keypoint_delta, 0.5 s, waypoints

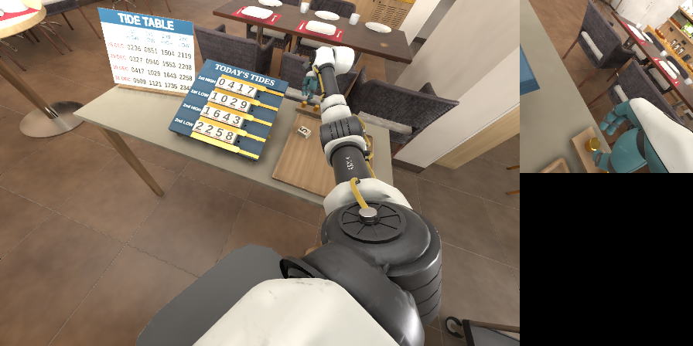R 255 455 734, 0 100 0, -17 0 99, 31, tips 15 24 124, 23 70 125, 6 70 125, -10 40 66, -22 39 60. Base. Head -40 50. Camera 531, 7 83 55, 100 -9 0

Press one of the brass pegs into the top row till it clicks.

R500539500501500497500499506t500500500i500501500m500500500r500501499l500500500 B500500500 E501500
